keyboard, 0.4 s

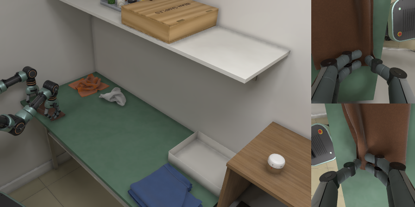R -621 1220 1531, -12 99 3, 72 7 69, 6, tips 0 -12 146, 12 11 147, -12 11 147. L -779 1221 1660, -1 99 -14, -68 -11 -73, 5, tips 0 12 145, 12 -11 146, -12 -11 146. Base. Camera 1243, 2 58 81, 100 -4 0

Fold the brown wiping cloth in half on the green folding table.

R> a4 f5 s4 L> a2 f5 s3
